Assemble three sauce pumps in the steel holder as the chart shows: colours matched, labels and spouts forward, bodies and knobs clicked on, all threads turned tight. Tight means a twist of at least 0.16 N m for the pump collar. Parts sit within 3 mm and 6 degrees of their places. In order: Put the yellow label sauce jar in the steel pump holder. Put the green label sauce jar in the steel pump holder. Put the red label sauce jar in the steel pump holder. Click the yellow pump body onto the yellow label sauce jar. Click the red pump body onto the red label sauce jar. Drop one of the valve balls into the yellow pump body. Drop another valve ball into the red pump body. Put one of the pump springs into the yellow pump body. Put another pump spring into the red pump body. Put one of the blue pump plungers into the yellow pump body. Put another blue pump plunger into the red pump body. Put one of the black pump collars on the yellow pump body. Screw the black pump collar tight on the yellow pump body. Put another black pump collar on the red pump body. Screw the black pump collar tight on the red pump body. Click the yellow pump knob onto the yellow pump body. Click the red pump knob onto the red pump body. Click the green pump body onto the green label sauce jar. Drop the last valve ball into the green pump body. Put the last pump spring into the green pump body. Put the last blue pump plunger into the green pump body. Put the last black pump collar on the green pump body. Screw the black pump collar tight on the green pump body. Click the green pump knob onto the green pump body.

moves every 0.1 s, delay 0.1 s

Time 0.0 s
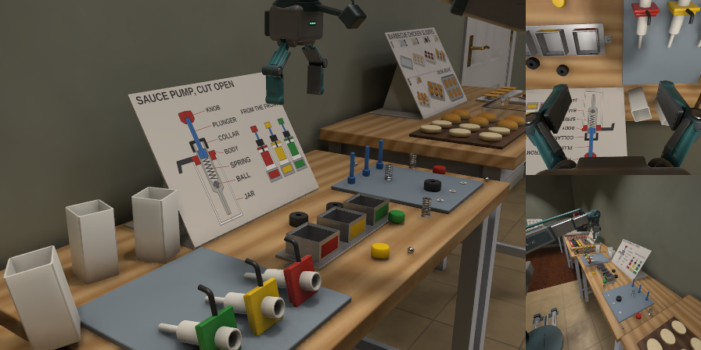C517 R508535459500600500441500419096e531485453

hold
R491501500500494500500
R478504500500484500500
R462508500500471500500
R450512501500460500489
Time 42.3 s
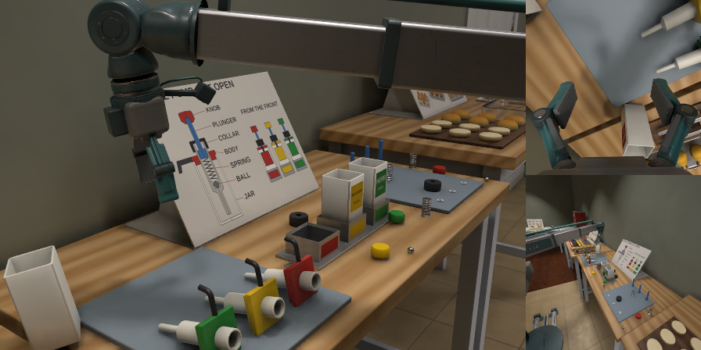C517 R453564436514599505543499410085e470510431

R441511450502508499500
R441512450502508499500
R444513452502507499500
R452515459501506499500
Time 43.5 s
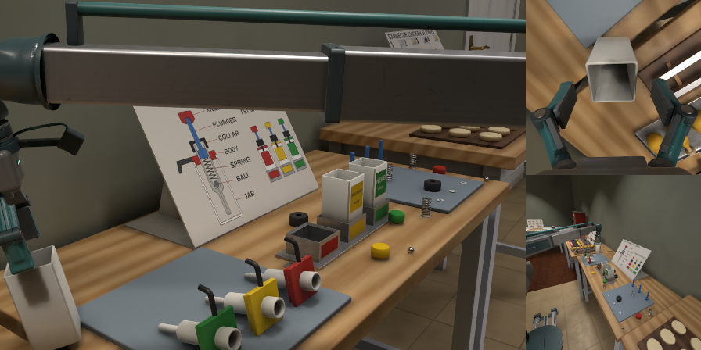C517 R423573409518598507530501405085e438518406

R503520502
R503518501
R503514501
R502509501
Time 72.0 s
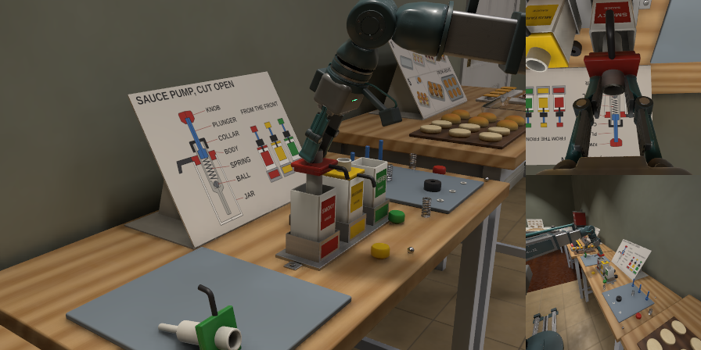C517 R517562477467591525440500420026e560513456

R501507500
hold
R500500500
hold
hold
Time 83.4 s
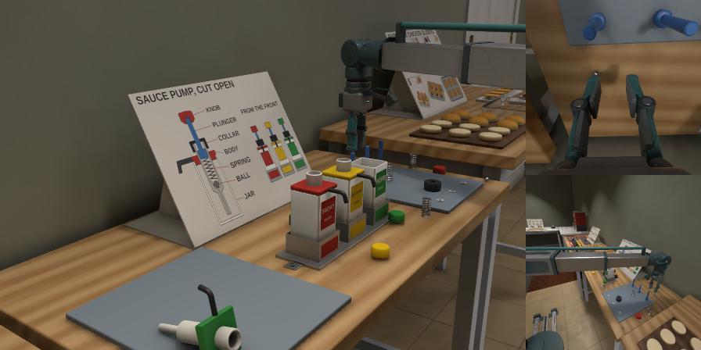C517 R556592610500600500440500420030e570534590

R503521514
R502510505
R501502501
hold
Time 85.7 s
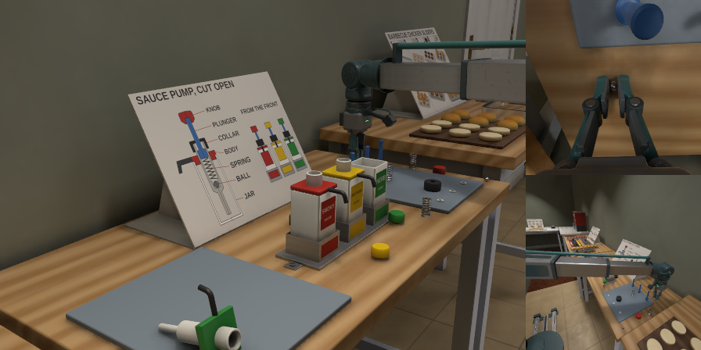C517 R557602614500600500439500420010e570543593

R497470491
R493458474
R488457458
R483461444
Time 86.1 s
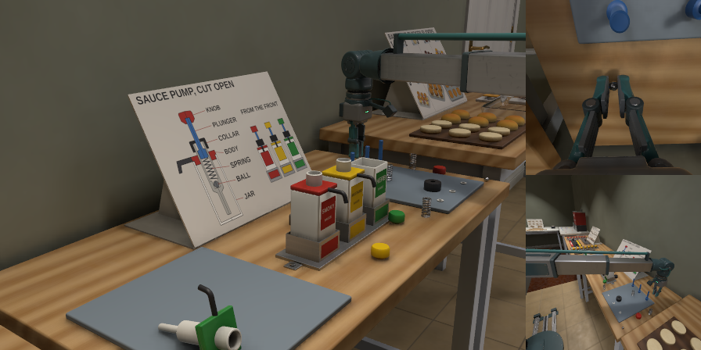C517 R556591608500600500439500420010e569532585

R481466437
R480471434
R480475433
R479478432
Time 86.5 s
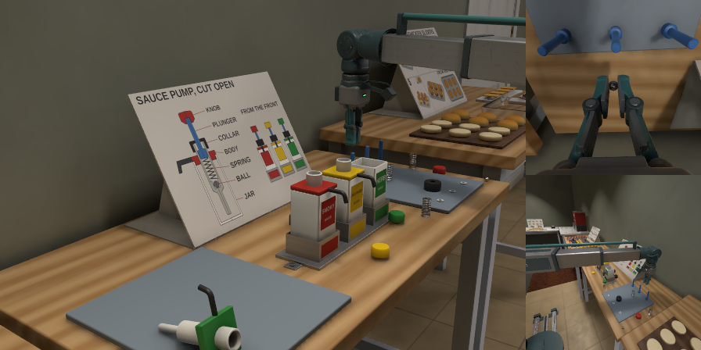C517 R549579586500600501439501420010e564522563

R479480431
R479481431
R480483431
R479485431
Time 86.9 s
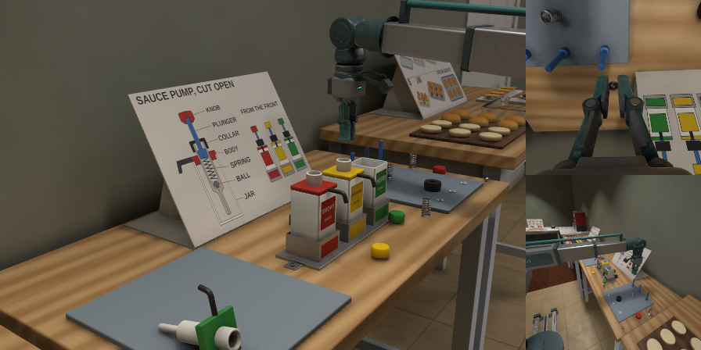C517 R542572561500600501439501420010e559516540

R479485430
R479486430
R479487430
R479488430
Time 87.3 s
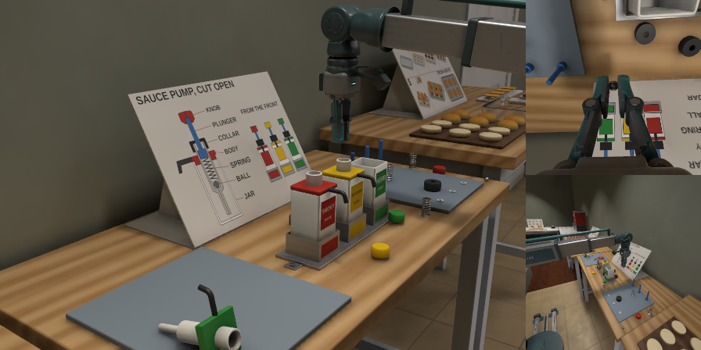C517 R535567536500600501439501420010e553512518

R479488430
R479489429
R479491429
R478492429
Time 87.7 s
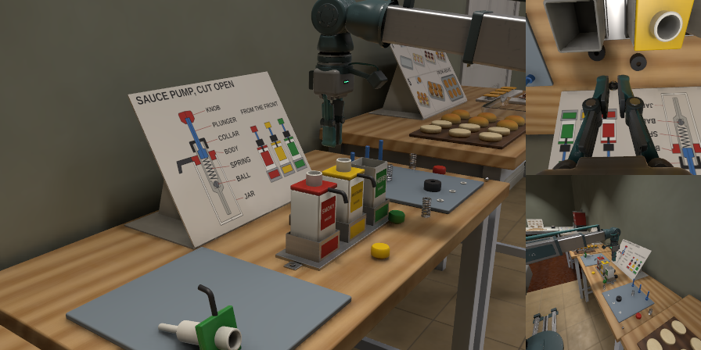C517 R527562510500600501439501421010e548509495

R479494430
R480496433
R482500439
R487507457
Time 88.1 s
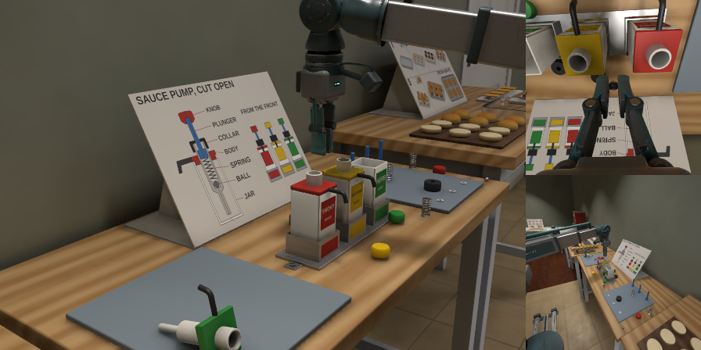C517 R520561485500600501439501420010e542507474

R493514476
R497512491
R499507498
hold
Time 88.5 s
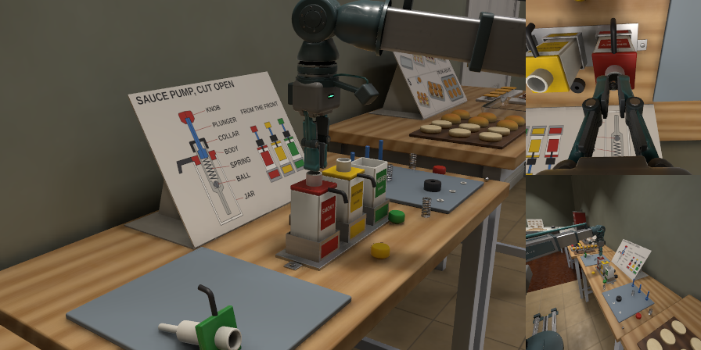C517 R518564477500600500439500420010e541510469

hold
hold
R500500500500500500514
hold
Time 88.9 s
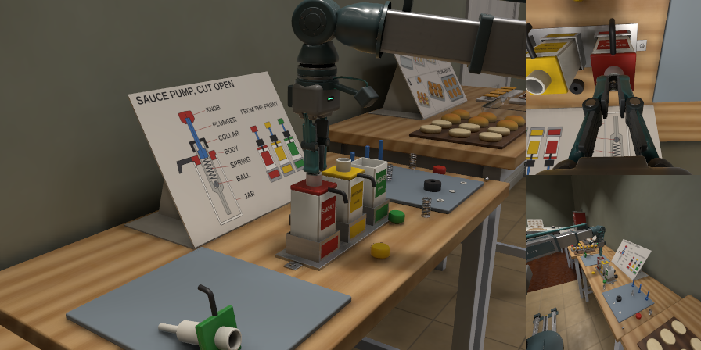C517 R518564477500600500439500420011e541511469

hold
hold
hold
hold
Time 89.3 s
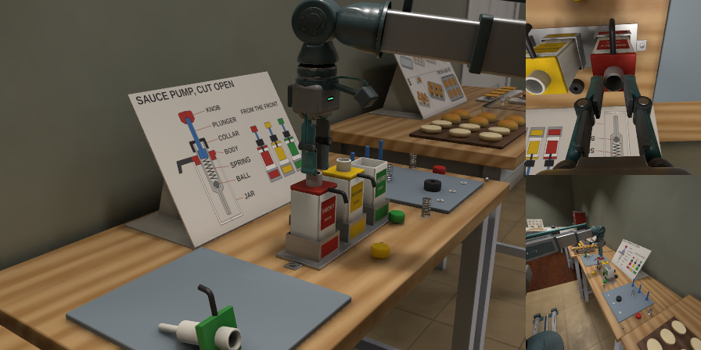C517 R517564477500600500439500420024e541511469

hold
hold
hold
R507491505
R516484511
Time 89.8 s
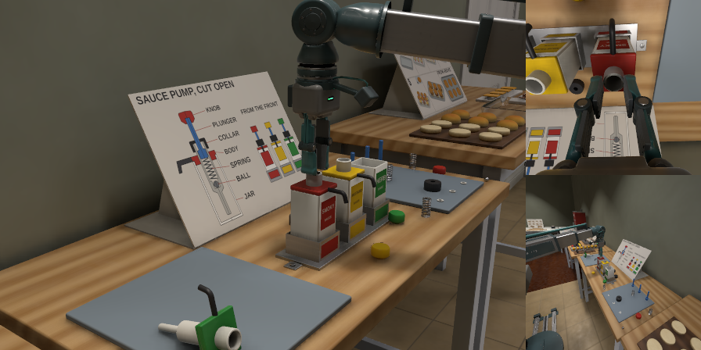C517 R518564477500600500439500420024e541510469

R531485522
R544493531500500500512
R553504538
R557511539
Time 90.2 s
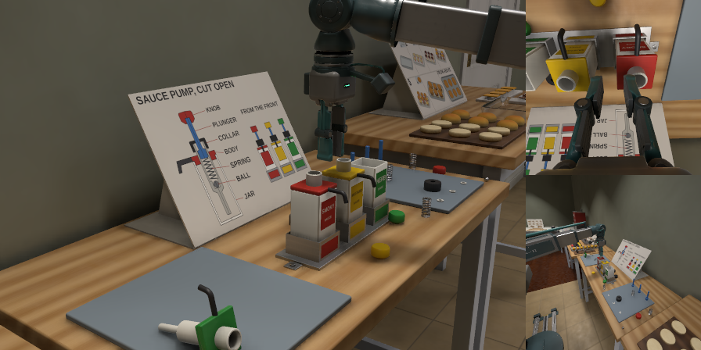C517 R529560485500600500439500421024e554507477

R557516539
R556519539
R555522539
R554525538
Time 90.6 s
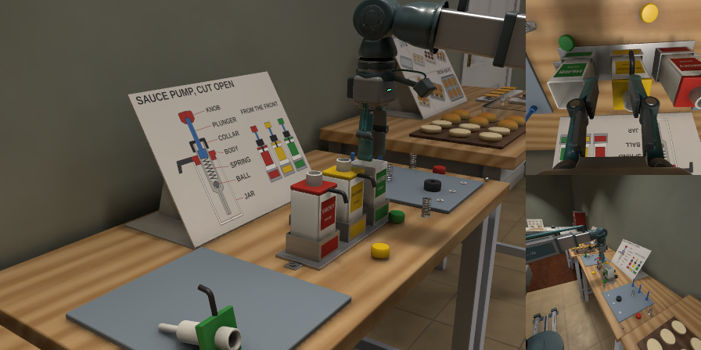C517 R549566500500600500439500421036e573513489

R553528537
R552530536
R549534535
R544537531
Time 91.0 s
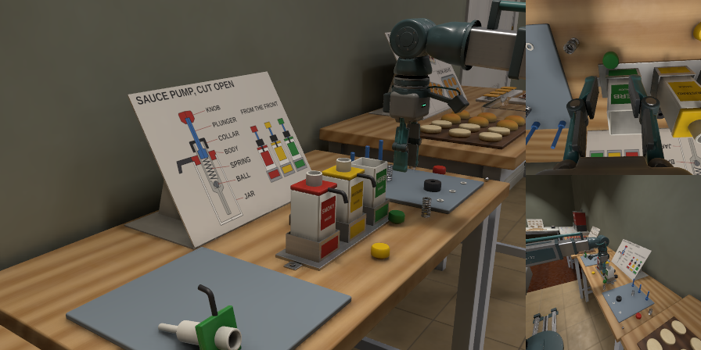C517 R566575512500600500439500421036e586520497

R531537522
R517533512
R506521505
R502510501
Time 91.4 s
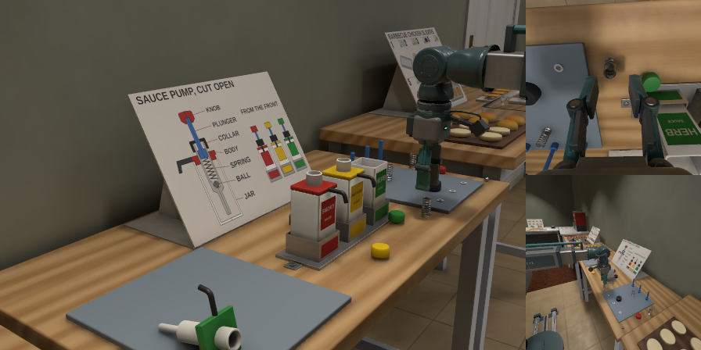C517 R578589521500600500439500421036e597532504

hold
hold
hold
R499507501
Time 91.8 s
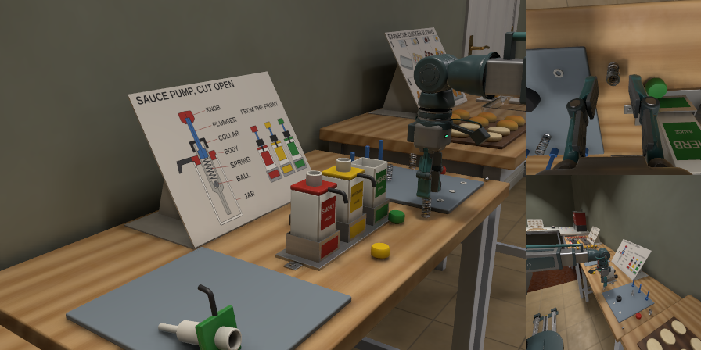C517 R579590521500600500439500421036e597533503

R499513501500499500500
R499515501
R499511500
R500506500
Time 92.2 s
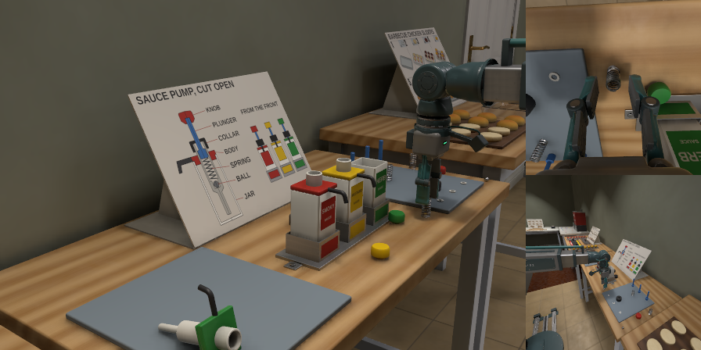C517 R578595521500600500440500420036e596536504

hold
hold
R500500500500500500464
hold
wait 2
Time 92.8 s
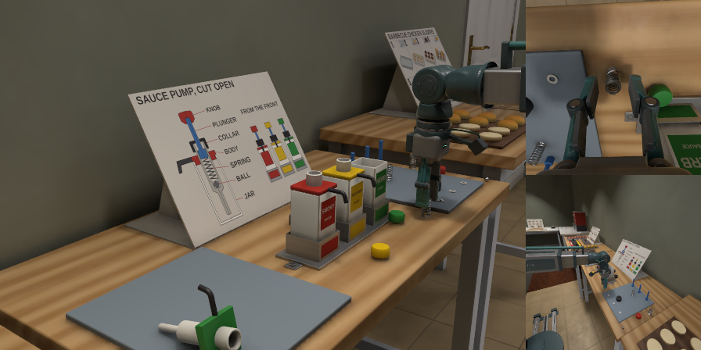C517 R578595521500600500440500420035e596537504

hold
hold
hold
hold
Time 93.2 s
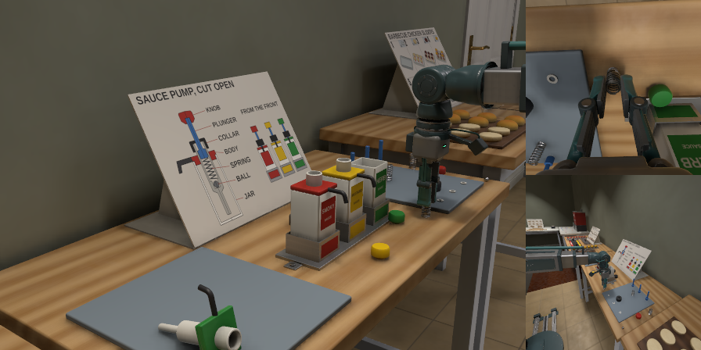C517 R578595521500600500440500420017e596537504

hold
hold
R500485500500500501500
R499469500
R494451497501500502500
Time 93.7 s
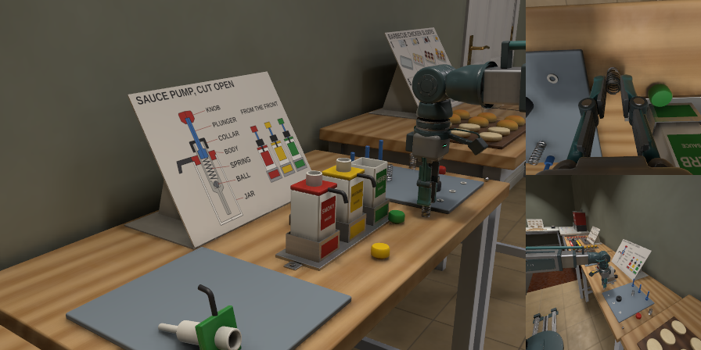C517 R578593521500600500440500420017e597533504

R488441493502500503500
R478438488504500504500
R469441483504500505500
R459448478504501506500
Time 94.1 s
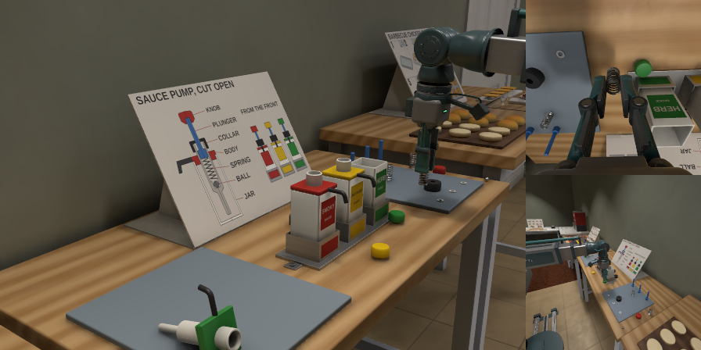C517 R575575519496600503440500420017e595520501

R451456474504501506500
R446465470504500506500
R442473468504500506500
R440481467504500506500
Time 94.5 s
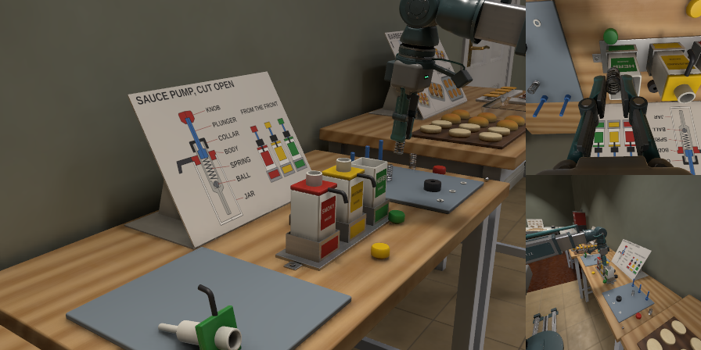C517 R556557509489599509440500420017e581505488

R441489468503500505500
R451500473503500504500
R465508480502500503500
R481508489
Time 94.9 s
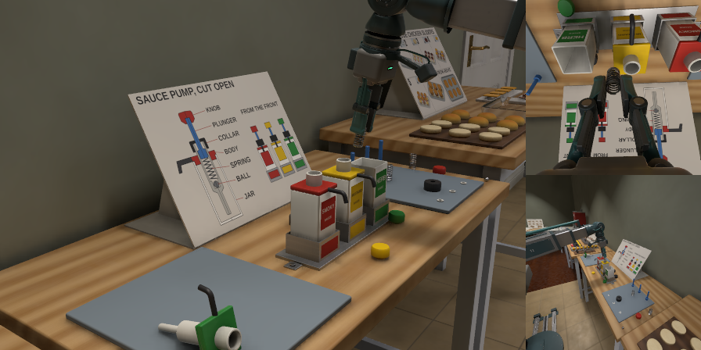C517 R538553499484598513439501420017e569503480

R493504496
hold
hold
R500505500
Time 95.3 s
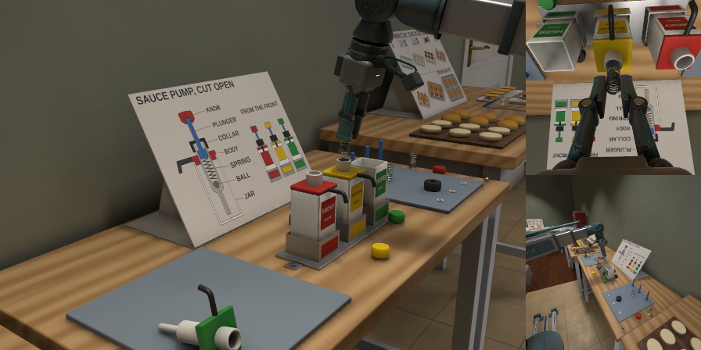C517 R534555496483598514439500420017e566505478

R499509500
R500510499
R501507499499500500500
R501505499497499497500
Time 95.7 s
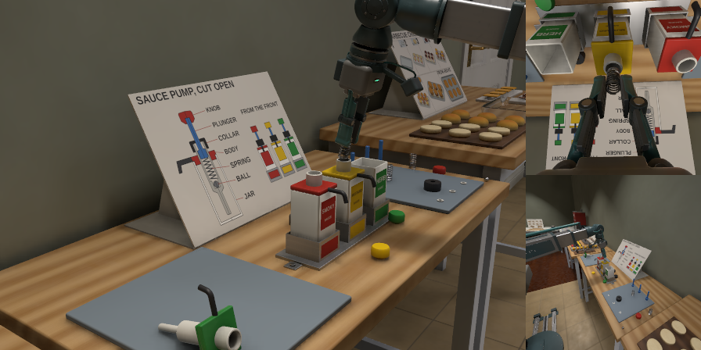C517 R534558496483598514439500420017e566507478

R500504501495499494500
R497506503492500490500
R495507504491500488500
R495510503492500489500
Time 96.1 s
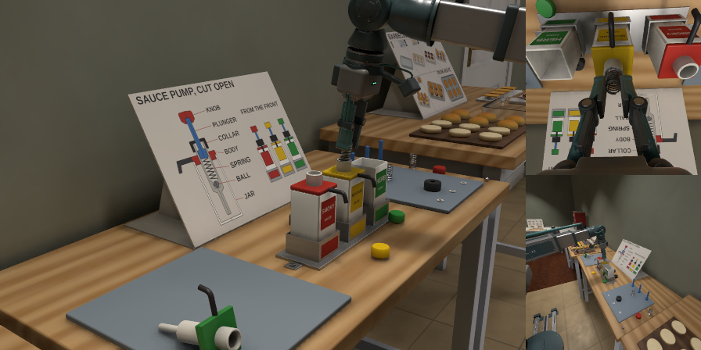C517 R533560496490599507440500420017e560508483

R497513502495500493500
R499512501497500496500
R500508501
hold
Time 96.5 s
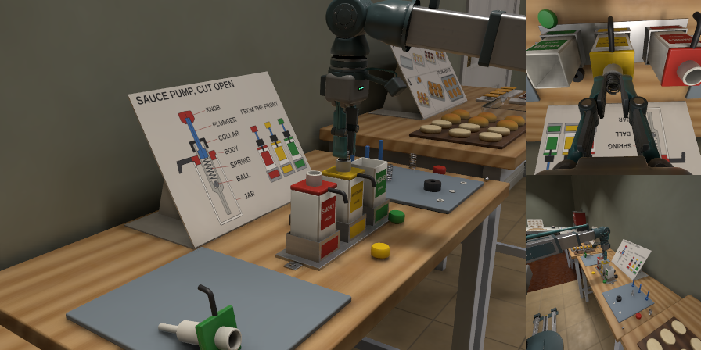C517 R532564497499600501440500420017e555510485

R499502500
hold
hold
R500500500
R500500500500500500513
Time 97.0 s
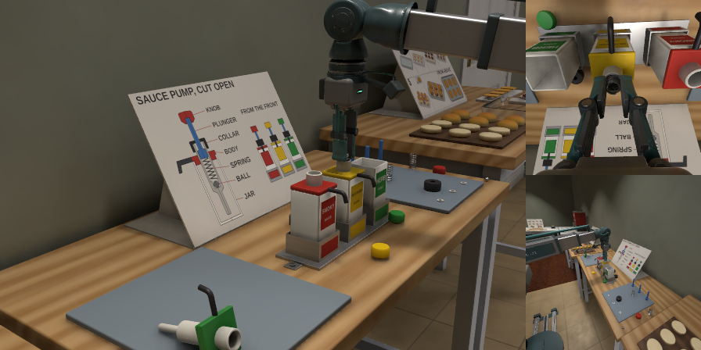C517 R532565497500600500440500420017e555511486

hold
hold
hold
hold
hold
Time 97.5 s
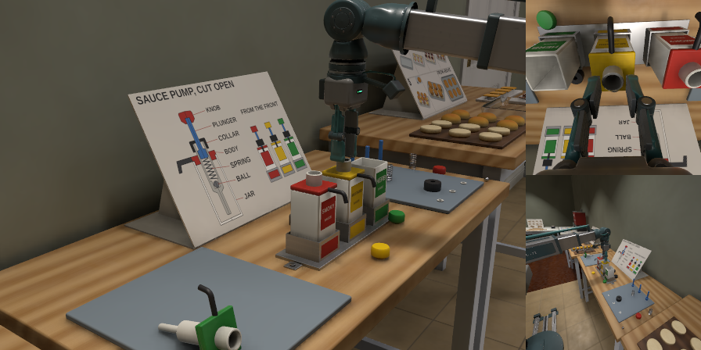C517 R532565497500600500440500420030e555511486

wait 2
R504488508
R509477518
R519477537
R527487553500500500506
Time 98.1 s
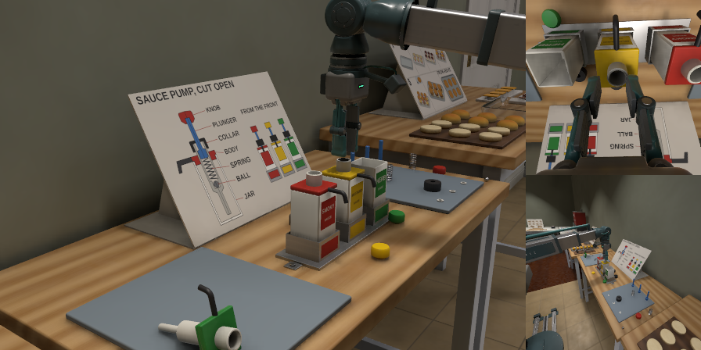C517 R534560501499600500440500420030e557506491

R533500564
R534508568
R535515567
R534520567
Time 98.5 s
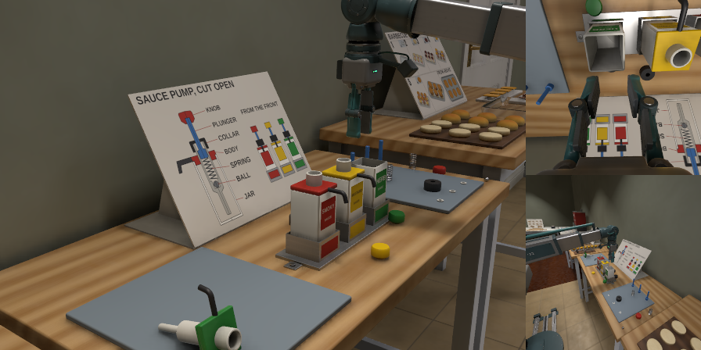C517 R545560523499600500440499420036e567507511

R534523566
R533525566
R533528564
R532530563
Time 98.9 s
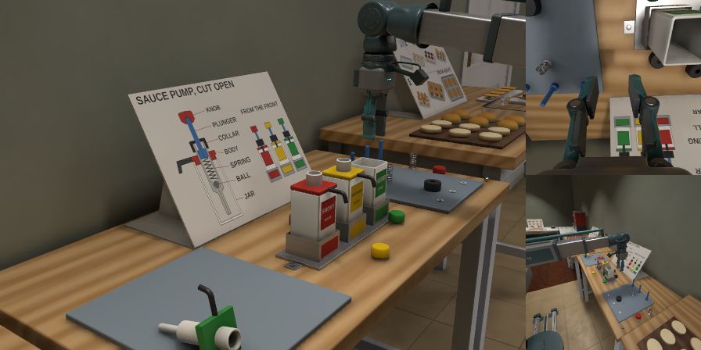C517 R557568547499600500440499420036e576515532

R531534561
R529536558
R524537546500500499500
R516533532
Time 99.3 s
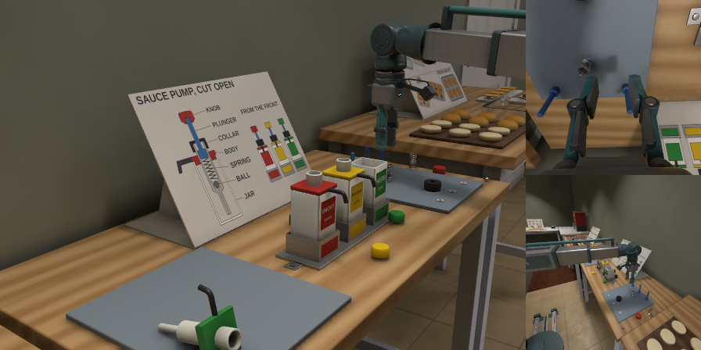C517 R567580569499600500440499420036e584526551

R509522516
hold
R501503501
hold
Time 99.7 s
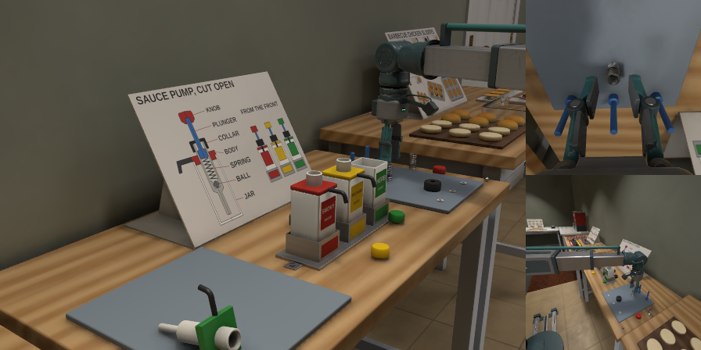C517 R571588575500600499440500420036e585531555

hold
hold
hold
R499506500
R499513500
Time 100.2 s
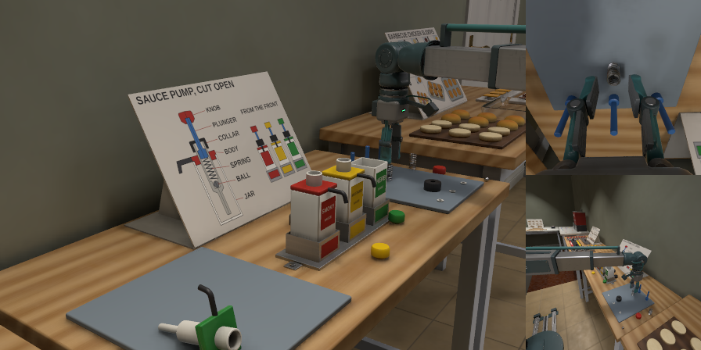C517 R571588575500600500440500420036e585531555

R499515500
R499511500
R499506500
hold
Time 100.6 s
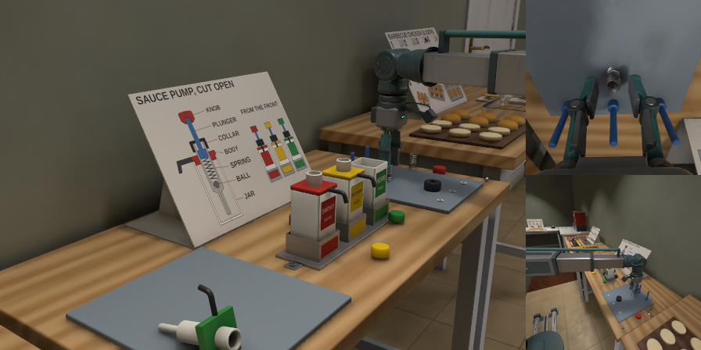C517 R570592575500600500440500420036e585535555

hold
R500500500501500500464
hold
hold
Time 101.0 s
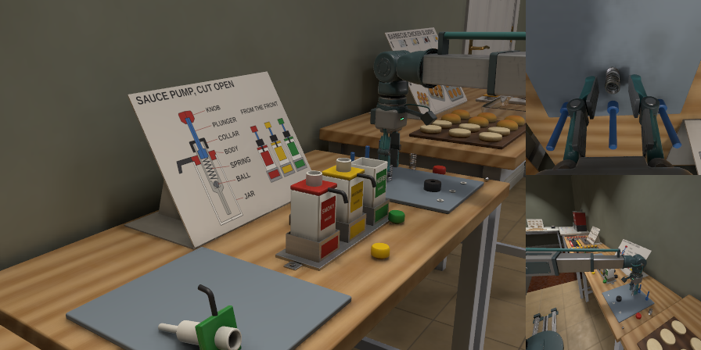C517 R570593575500600500440500420036e585535555

hold
hold
hold
hold
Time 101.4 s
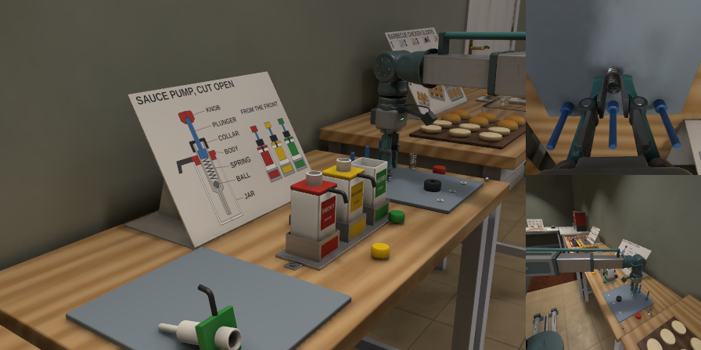C517 R570593575500600501440501420017e585535555

hold
R498483497500500501500
R494467492
R483454479501500502500
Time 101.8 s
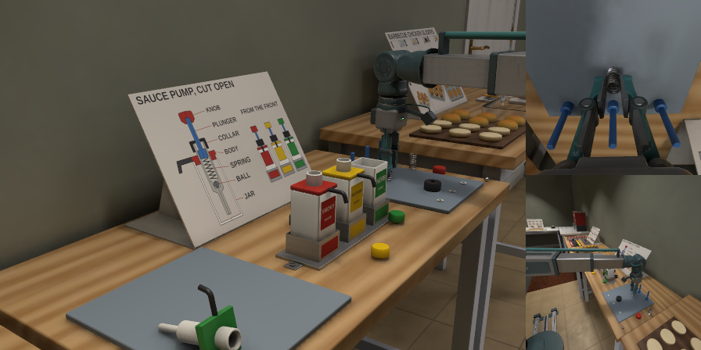C517 R570592575500600501440500420017e585534554

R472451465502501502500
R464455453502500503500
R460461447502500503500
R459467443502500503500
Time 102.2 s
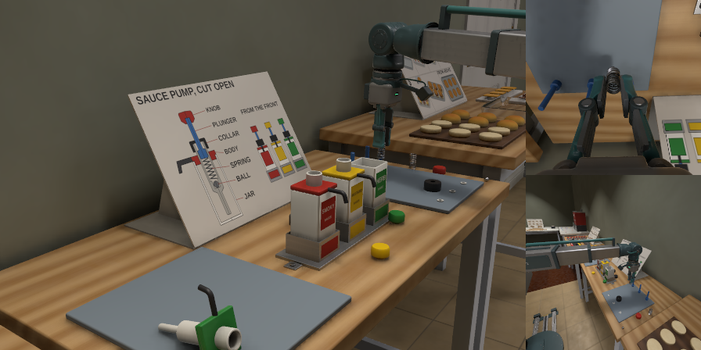C517 R562575564498600503440501420017e579519544

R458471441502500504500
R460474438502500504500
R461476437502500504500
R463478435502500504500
